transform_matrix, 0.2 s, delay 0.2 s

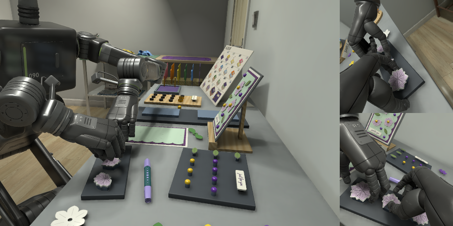R 573 -145 44, -4 39 -92, 79 57 21, 10, tips 15 29 124, 15 66 126, 6 43 74, -10 40 66, -21 39 59. L 524 -76 24, 3 -5 -100, -43 90 -6, 66, tips 15 -6 125, 24 -87 125, 6 -87 125, -10 -40 66, -22 -39 59. Base. Camera 956 -507 325, -50 80 -32, 84 54 3
right matrix: -0.606 0.794 -0.042 0.573 0.722 0.572 0.390 -0.145 0.334 0.206 -0.920 0.044; gripper: 0.010; thumb: 0.015 0.029 0.124; index: 0.015 0.066 0.126; middle: 0.006 0.043 0.074; ring: -0.010 0.040 0.066; little: -0.021 0.039 0.059
left matrix: -0.904 -0.425 0.030 0.524 -0.426 0.903 -0.050 -0.076 -0.006 -0.058 -0.998 0.024; gripper: 0.066; thumb: 0.015 -0.006 0.125; index: 0.024 -0.087 0.125; middle: 0.006 -0.087 0.125; ring: -0.010 -0.040 0.066; little: -0.022 -0.039 0.059
base: 0.000 0.000 0.000

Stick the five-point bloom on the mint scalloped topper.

right matrix: -0.607 0.794 -0.043 0.574 0.721 0.572 0.390 -0.144 0.334 0.206 -0.920 0.040; thumb: 0.013 0.029 0.124; index: 0.015 0.065 0.125; middle: 0.006 0.043 0.075; little: -0.021 0.039 0.060
left matrix: -0.906 -0.423 0.014 0.523 -0.423 0.905 -0.034 -0.076 0.002 -0.037 -0.999 0.017; thumb: 0.015 -0.007 0.125; middle: 0.007 -0.087 0.126; ring: -0.010 -0.041 0.066; little: -0.021 -0.039 0.060
